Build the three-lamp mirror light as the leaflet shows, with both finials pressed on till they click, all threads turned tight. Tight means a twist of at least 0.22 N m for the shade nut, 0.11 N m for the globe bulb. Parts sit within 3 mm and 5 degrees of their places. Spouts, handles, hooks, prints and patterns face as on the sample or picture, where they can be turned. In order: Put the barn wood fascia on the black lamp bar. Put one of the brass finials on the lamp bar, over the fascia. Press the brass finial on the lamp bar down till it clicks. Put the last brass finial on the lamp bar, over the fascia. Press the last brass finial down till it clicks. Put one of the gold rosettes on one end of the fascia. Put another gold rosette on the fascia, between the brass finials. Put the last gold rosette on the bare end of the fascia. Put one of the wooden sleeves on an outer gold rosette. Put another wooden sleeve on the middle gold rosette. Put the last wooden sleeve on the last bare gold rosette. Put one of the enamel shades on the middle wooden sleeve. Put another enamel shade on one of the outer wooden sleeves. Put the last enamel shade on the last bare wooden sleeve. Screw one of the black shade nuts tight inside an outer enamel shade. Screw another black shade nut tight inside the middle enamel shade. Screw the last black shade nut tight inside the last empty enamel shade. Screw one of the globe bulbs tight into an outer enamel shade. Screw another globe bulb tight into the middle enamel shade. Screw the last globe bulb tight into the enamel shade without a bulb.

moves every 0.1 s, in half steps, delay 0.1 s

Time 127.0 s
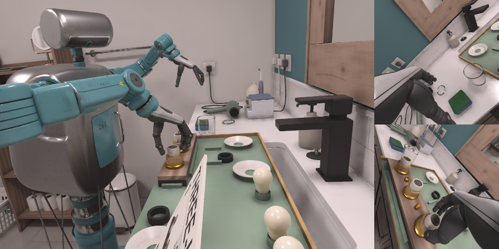C516 R483564418500600500593500537051t515514624i524579625m506579626e426516344 L500536544500600500401500513096t515512623i521394624m504394625e437515603

R500408500
R500428500e500466507
R500456500
R500480500
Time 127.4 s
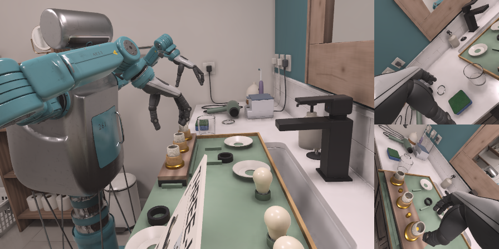C516 R483545418500600500593500537057t515511624i524582625m506583626e426509345 L500536544500600500401500513096t515512623i521394624m504394625e437515603

R500494500
hold
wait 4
R502502499
hold
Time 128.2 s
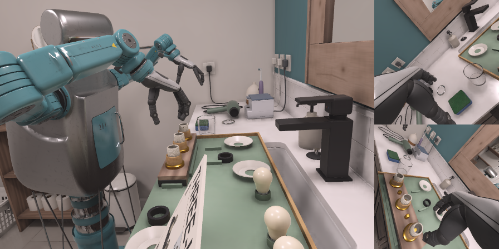C516 R483543418500600500593500537057t515511624i524582625m506583626e426507345 L500536544500600500401500513096t515512623i521394624m504394625e437516603

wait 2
Rt500498500i500503500
Rt500488500i499515498m500508499
Rt500471496i498532491m499523496
Rt500461487i497538485m498534490
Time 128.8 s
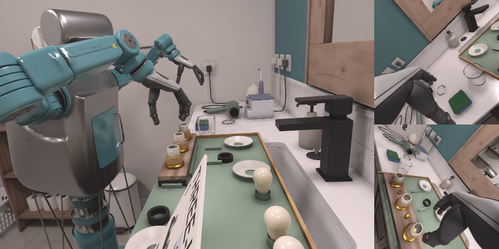C516 R483543418500600500593500537064t515507625i524588625m506585625e426507345 L500536544500600500401500513096t515512623i521394624m504394625e437516603

Rt500467484i498531484m498537484
Rt498481486
Rt500492492
Rm500504497
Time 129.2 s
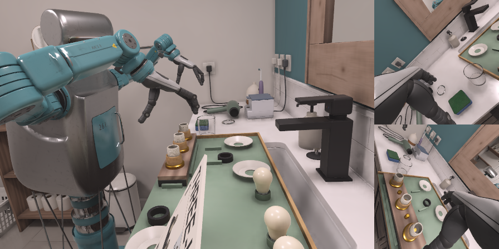C516 R483543418500600500593500537096t514466610i521628609m504626611e426507345 L500536544500600500401500513096t515512623i521394624m504394625e437516603

Rt501499498
R506502499t500506505i500494505m500494505
R518504498500498500500t500512510i500488510m500488510
R539510495500494500500i500488510m500488510
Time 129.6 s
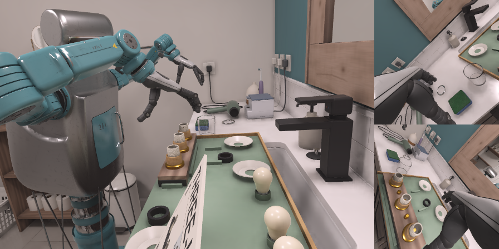C516 R484543418500600500593500537096t515467609i521626610m504627611e426508345 L500536544500600500401500513096t515512623i521394624m504394625e437516603

R563518492500490500500t500509506i500489508m500489508
R584524488500488500500t500506503m500494504
R598528487499486498500t500504502i500496502m500496502
R602528486501484497500t500501501i500497501e546510526
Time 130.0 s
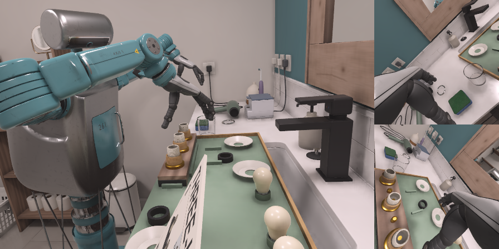C516 R498547416499600500590501544096t515479618i521614620m504614621e431510347 L500536544500600500401500513096t515512623i521394624m504394625e437516603

R602528486501484497500t500500499i500493502m500496501
R602530486499486498500t500497498i500501500m499500500
R602532486499488498500t500502501i500501500m500499500
R598538487501488497500t500511504i500495502m500497501
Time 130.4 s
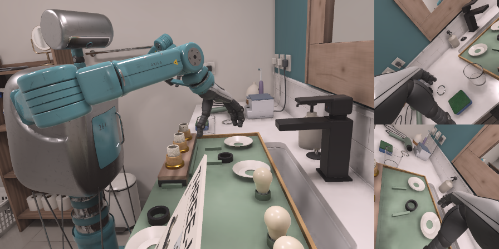C516 R520554413499600500584501554096t515478618i521611621m504612622e442513354 L500536544500600500401500513096t515512623i521394624m504394625e437516603

R589550488501484497500t500502501i500501500m500501500
R565564491499484498500t500506501i500496501m500498500
R533574496t500496498i500504498m500503499e519532519
R507568500t500496499e504526502
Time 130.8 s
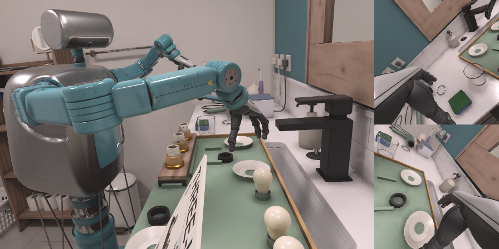C516 R536566411500600500578500562096t515486620i521608622m504611622e453520363 L500536544500600500401500513096t515512623i521394624m504394625e437516603

R499550498e495520496
R499528498
R500510500
hold
